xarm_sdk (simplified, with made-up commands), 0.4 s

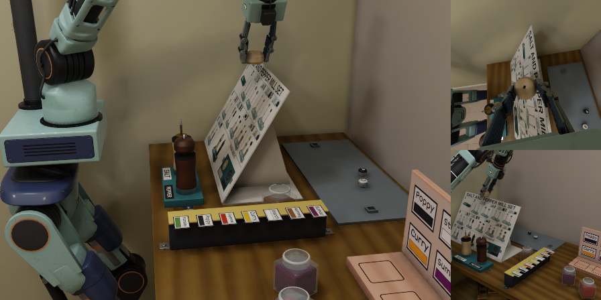R 511 100 327, -5 47 -88, 99 12 1, 51. Base. Camera 235 -1287 599, 13 92 -36, 99 -14 -1
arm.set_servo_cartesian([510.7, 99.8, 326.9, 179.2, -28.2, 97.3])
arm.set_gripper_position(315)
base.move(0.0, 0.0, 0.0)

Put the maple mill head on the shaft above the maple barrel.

arm.set_servo_cartesian([415.3, 70.1, 295.2, 180.2, -28.5, 113.2])
arm.set_gripper_position(284)
